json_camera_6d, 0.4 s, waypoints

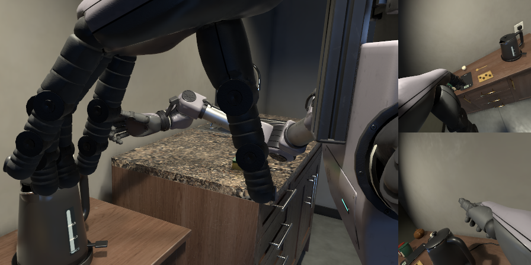R -217 14 942, -35 57 -74, -93 -28 22, 0, tips 64 96 80, 24 80 105, 5 84 111, -14 78 105, -33 69 91. L -21 24 208, -4 97 24, 98 9 -18, 96, tips 15 12 123, 26 -105 124, 5 -106 125, -16 -106 122, -40 -102 103. Base. Camera 408, 5 -97 -24
{"right": {"position": [-0.217, 0.014, 0.942], "rotation": [0.081, -0.771, -0.632, -0.934, -0.280, 0.222], "gripper": 0.000, "thumb": [0.064, 0.096, 0.080], "index": [0.024, 0.080, 0.105], "middle": [0.005, 0.084, 0.111], "ring": [-0.014, 0.078, 0.105], "little": [-0.033, 0.069, 0.091]}, "left": {"position": [-0.021, 0.024, 0.208], "rotation": [0.194, -0.224, 0.955, 0.980, 0.089, -0.178], "gripper": 0.096, "thumb": [0.015, 0.012, 0.123], "index": [0.026, -0.105, 0.124], "middle": [0.005, -0.106, 0.125], "ring": [-0.016, -0.106, 0.122], "little": [-0.040, -0.102, 0.103]}, "base": [0.000, 0.000, 0.000]}

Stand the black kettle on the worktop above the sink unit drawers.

{"right": {"position": [-0.302, 0.093, 0.918], "rotation": [0.157, -0.960, -0.233, -0.929, -0.224, 0.294], "gripper": 0.000, "thumb": [0.065, 0.096, 0.080], "index": [0.024, 0.081, 0.105], "middle": [0.005, 0.084, 0.111], "ring": [-0.014, 0.078, 0.106], "little": [-0.033, 0.068, 0.092]}, "left": {"position": [-0.021, 0.024, 0.208], "rotation": [0.195, -0.225, 0.955, 0.980, 0.089, -0.179], "gripper": 0.096, "thumb": [0.015, 0.012, 0.123], "index": [0.026, -0.105, 0.124], "middle": [0.005, -0.106, 0.125], "ring": [-0.016, -0.106, 0.122], "little": [-0.040, -0.102, 0.103]}, "base": [0.000, 0.000, 0.000]}
